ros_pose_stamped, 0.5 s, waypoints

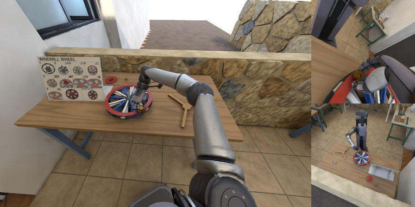R 522 -133 90, 0 0 -100, -56 83 0, 31, tips 13 18 105, 20 61 106, 5 61 106, -8 34 55. Base. Head -26 46. Camera 124 -37 539, 63 -30 -72, -43 -90 0
pose: {position: {x: 0.5224, y: -0.1334, z: 0.0902}, orientation: {x: -0.292, y: 0.957, z: 0.001, w: 0.002}}
gripper: {position: 0.0310}
thumb: {thumb_x: 0.0132, thumb_y: 0.0177, thumb_z: 0.1047}
index: {index_x: 0.0198, index_y: 0.0612, index_z: 0.1056}
middle: {middle_x: 0.0050, middle_y: 0.0614, middle_z: 0.1058}
ring: {ring_x: -0.0082, ring_y: 0.0337, ring_z: 0.0555}
base: {forward: 0.0000, left: 0.0000, turn_left: 0.000}
head: {pan: -0.448, tilt: 0.798}

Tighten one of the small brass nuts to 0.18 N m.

pose: {position: {x: 0.5216, y: -0.1329, z: 0.0900}, orientation: {x: -0.525, y: 0.851, z: 0.001, w: -0.001}}
gripper: {position: 0.0312}
thumb: {thumb_x: 0.0133, thumb_y: 0.0174, thumb_z: 0.1047}
index: {index_x: 0.0198, index_y: 0.0615, index_z: 0.1056}
ring: {ring_x: -0.0082, ring_y: 0.0336, ring_z: 0.0550}
base: {forward: 0.0000, left: -0.0001, turn_left: 0.000}
head: {pan: -0.447, tilt: 0.798}
